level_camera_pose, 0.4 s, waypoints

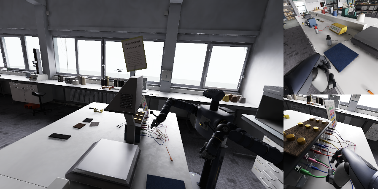R 135 617 1081, -44 90 2, 20 7 98, 8, tips 16 31 106, 18 63 108, 7 44 67, -10 42 58, -22 41 53. L 415 540 643, -37 88 29, 45 -11 89, 7, tips 17 -31 106, 18 -63 108, 6 -43 74, -10 -40 66, -21 -39 60. Base. Camera 761, 2 25 97, 100 -7 0
R534654520456590502520507598008t500500500i500500500m500500500r500500500l500500500 L604635411463588529545489589007t500500500i500500500m500500500r500500500l500500500 B500500500

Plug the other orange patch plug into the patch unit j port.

R551655511454588491482501598007t501500501i500499500m500500506r500498506l501499505
